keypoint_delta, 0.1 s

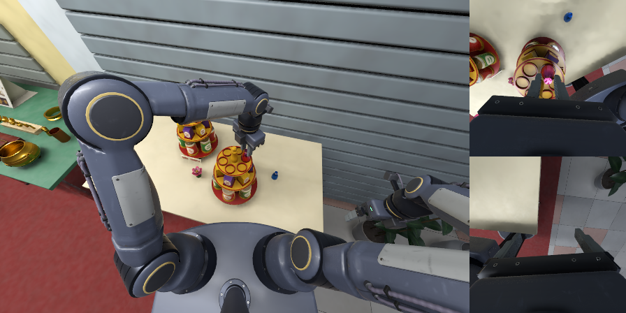R 438 574 134, 0 100 0, 100 0 -7, 110. L 44 501 365, 0 100 -1, 61 0 -80, 25. Base. Head 0 56. Camera 795, 0 83 56, 100 0 0

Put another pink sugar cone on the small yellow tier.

L500494500500500500500500500 B500500500 E500500
